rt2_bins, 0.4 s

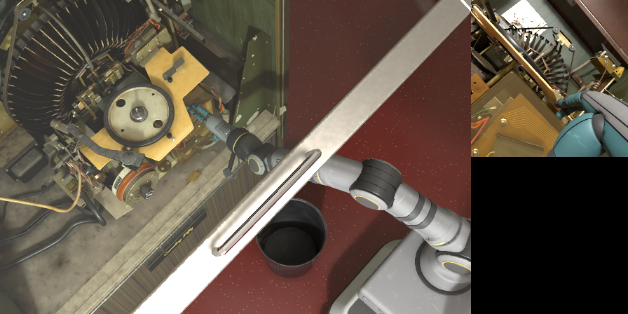R 732 146 861, 67 0 -74, 74 -1 67, 81, tips 13 -11 103, 17 101 98, 4 93 104. Camera 94 551 2310, 32 -25 -91, -72 -69 -7

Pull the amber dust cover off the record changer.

0 126 128 128 128 128 128 16 128 128 128 128 120 129 128 126 128
